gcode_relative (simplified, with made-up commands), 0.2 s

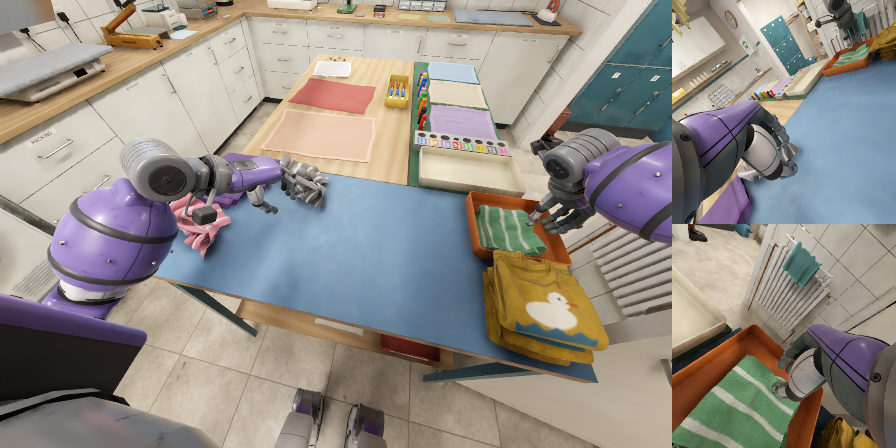R 552 -404 63, -1 7 -100, 20 -98 -7, 23, tips 15 28 124, 21 65 125, 4 66 125, -13 66 122. L 417 199 142, 21 -15 -97, -79 55 -26, 34, tips 15 -22 125, 21 -71 125, 4 -71 125, -13 -72 122. Base. Camera 121 16 501, 58 13 -80, 21 -98 0

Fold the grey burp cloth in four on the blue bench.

T1 G91 G1 X-0.6 Y8.5 Z18.4 A0.0 B0.0 C4.8 S22.7
T2 G91 G1 X0.0 Y0.0 Z0.0 A0.0 B0.0 C0.0 S33.3
